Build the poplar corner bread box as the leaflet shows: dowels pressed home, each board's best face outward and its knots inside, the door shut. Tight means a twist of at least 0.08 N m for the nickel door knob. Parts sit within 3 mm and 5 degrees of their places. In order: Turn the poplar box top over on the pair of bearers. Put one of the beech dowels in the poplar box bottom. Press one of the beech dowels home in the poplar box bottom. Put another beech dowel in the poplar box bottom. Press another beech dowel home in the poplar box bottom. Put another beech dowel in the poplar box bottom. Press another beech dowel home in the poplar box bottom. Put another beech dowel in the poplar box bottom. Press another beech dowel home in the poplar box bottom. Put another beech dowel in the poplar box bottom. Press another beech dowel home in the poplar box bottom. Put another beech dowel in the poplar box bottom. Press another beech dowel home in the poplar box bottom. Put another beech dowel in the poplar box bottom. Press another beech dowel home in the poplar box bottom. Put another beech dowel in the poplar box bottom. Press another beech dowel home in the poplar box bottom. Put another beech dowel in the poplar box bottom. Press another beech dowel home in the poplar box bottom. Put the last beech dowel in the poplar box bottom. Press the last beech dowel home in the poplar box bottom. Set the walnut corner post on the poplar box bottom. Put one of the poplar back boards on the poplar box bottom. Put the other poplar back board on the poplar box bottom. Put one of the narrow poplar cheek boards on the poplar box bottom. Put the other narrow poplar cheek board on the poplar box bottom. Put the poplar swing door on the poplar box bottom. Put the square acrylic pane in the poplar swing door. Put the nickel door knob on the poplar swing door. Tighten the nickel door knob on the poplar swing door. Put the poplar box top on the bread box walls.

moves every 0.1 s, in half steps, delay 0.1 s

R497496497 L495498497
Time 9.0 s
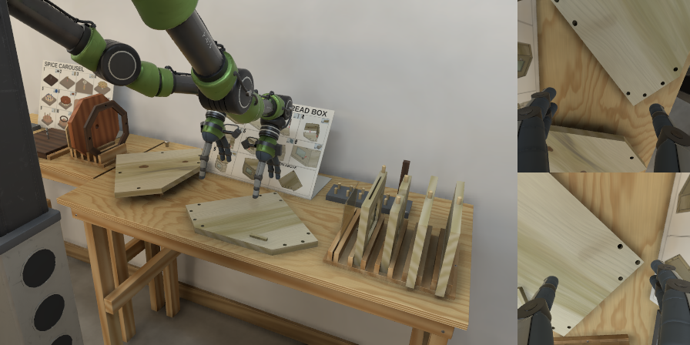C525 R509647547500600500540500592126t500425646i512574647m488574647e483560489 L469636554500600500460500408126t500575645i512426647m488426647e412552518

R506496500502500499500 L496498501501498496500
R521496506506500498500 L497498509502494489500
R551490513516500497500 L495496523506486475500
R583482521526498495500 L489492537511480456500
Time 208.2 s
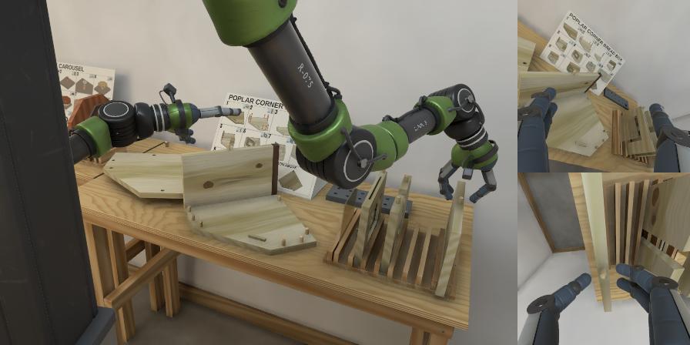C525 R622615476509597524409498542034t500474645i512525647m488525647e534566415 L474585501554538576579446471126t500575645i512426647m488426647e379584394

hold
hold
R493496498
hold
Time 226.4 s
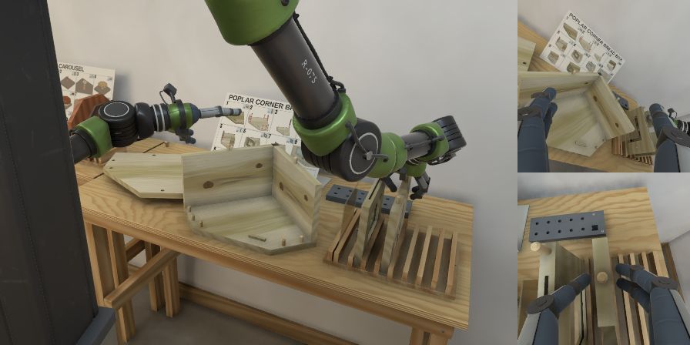C525 R599628504522587545590499457034t500474645i512525647m488525647e536564417 L474585501554538576579446471126t500575645i512426647m488426647e379584395

Rt500504500m500495500
Rt500504500i500495500m500495500
Rt500504500i500495500m500495500
Rt500504500i500495500m500495500
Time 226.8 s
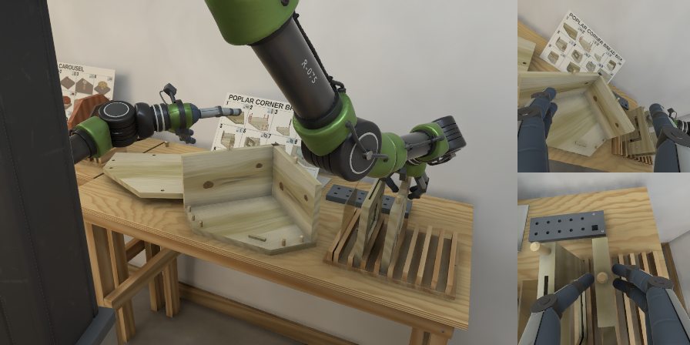C525 R599628504522587545590499457023t500479645i512519647m488519647e536564417 L474585501554538576579446471126t500575645i512426647m488426647e379584395

Rt500504500i500495500m500495500
Rt500504500i500495500m500495500
Rt500499500i500495500m500499500
Rt500505498i500496498m500496498
Rt500511495i500493496m500492496
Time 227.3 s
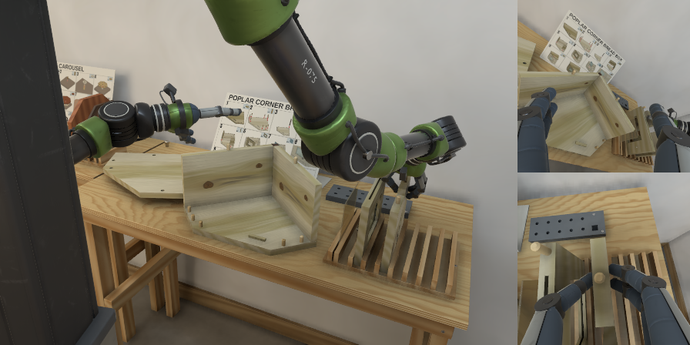C525 R599628504523587545590499457016t500481646i512514647m488515647e536564417 L474585501554538576579446471126t500575645i512426647m488426647e379584395

Rt500517493i500490495m500489495
hold
Rm500489496
Rt500514495i500489496
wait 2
R497488499
R497476499
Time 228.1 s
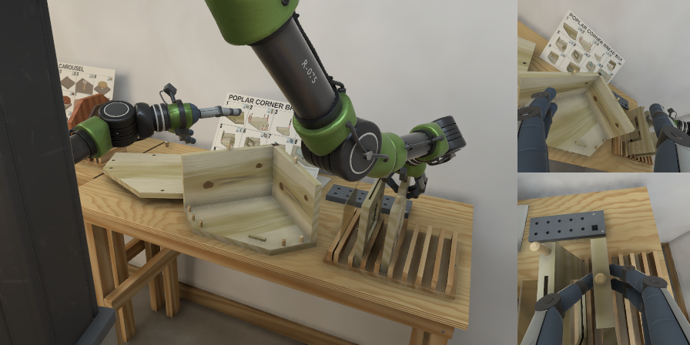C525 R599628504523587545590499457013t500483644i512514646m488514646e536564417 L474585501554538576579446471126t500575645i512426647m488426647e379584395

R497454497
R495434497
R490410495501502497500
R484394495501504496500
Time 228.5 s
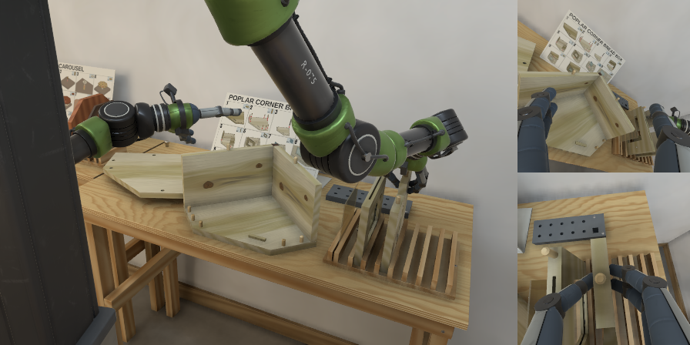C525 R598623504523587545590499457013t500483644i512514646m488514646e535565417 L474585501554538576579446471126t500575645i512426647m488426647e379584395

R475380494502508493500
R465372491502510493500
R454366488501512491500
R443368481501514491500
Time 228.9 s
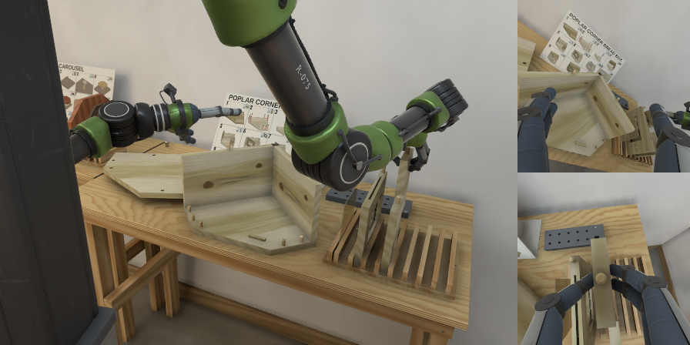C525 R596605504527585545589496454013t500483644i512514646m488514646e531568415 L474585501554538576579446471126t500575645i512426647m488426647e379584394

R428378474500516494500
R413392468499518496500
R397408465498522501500
R384426461497524505500
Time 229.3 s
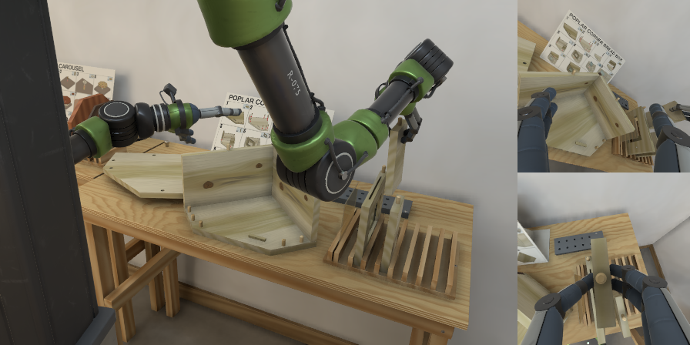C525 R586586501534584542584493447013t500483644i512514646m488514646e525572412 L474585501554538576579446471126t500575645i512426647m488426647e379584395

R371444461498524507500
R363460464499524509500
R359472465499524511500
R358484466500526513500
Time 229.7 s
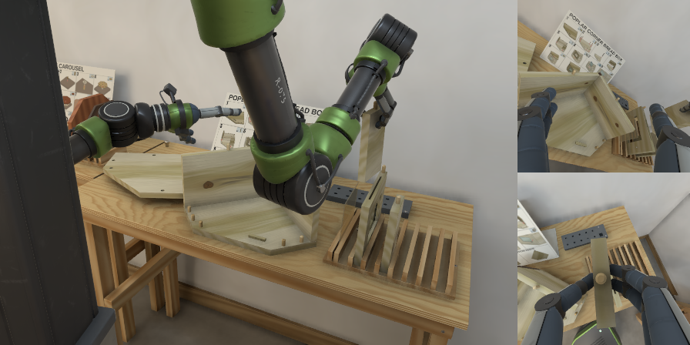C525 R567576495536586536577495436013t500483644i512514646m488514646e515576409 L474585501554538576579446471126t500575645i512426647m488426647e379584395

R358496468501526515500
R359510469499526515500
R365528474498528513500
R375548479498530511500
